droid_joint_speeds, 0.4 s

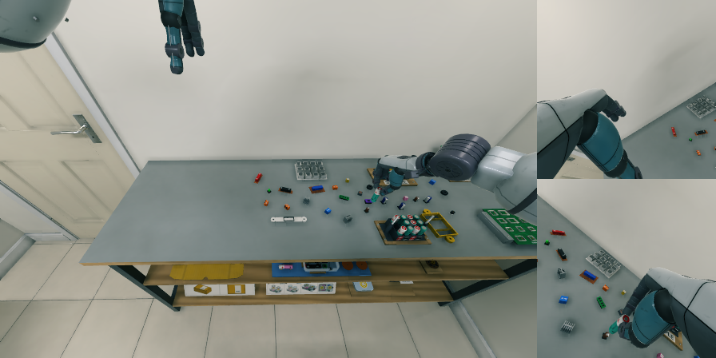R joints 74 80 -63 117 59 -52 35, 643 -403 153, 1 0 -100, 99 17 1, 3, tips 21 42 152, 24 74 154, 9 56 78. L joints 111 42 -50 113 69 -111 57, 656 159 552, 0 0 -100, -100 0 0, 119, tips 21 14 152, 30 -130 154, 6 -130 154. Torso joints 496. Base. Camera 188 -2 646, 72 -1 -70, -2 -100 0

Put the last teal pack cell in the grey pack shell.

[-0.17, 0.47, -0.02, 0.26, -0.10, 0.18, 0.36, 1.00, 0.000, 0.000, 0.000, 0.000, 0.000, 0.000, 0.000, 0.000, 0.000, 0.00, 0.00, 0.00, 0.00, 0.00, 0.00, 0.00, 0.00, 0.000, 0.000, 0.000, 0.000, 0.000, 0.000, 0.000, 0.000, 0.000, 0.000, 0.000, 0.000, 0.000]
